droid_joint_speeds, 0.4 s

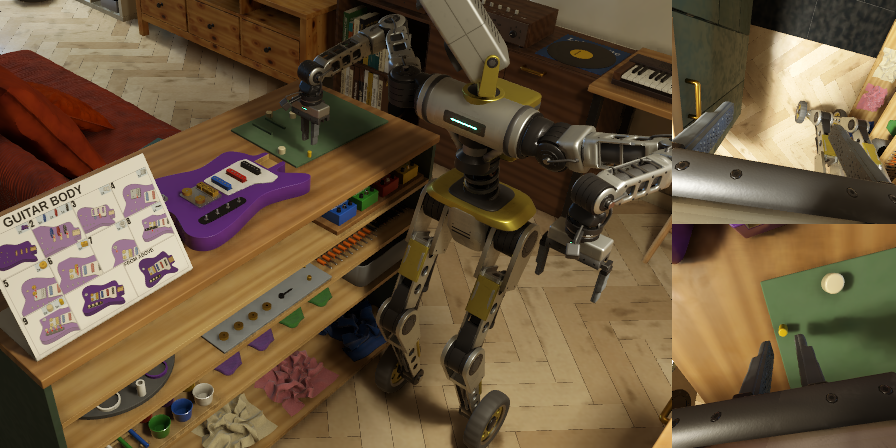R joints 82 140 -97 128 -92 77 -9, 106 -505 71, 0 0 -100, -5 -100 0, 26. L joints -15 111 23 99 111 -92 17, 379 431 236, 0 0 -100, 0 -100 0, 110. Torso joints 425. Base. Camera 1570 802 1189, -63 -51 -59, -65 76 4

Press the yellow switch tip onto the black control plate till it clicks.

[0.01, -0.10, -0.30, -0.06, -0.19, -0.24, 0.06, 0.77, 0.00, 0.00, 0.00, 0.00, 0.00, 0.00, 0.00, 0.00, 0.000, 0.000, 0.000, 0.000]
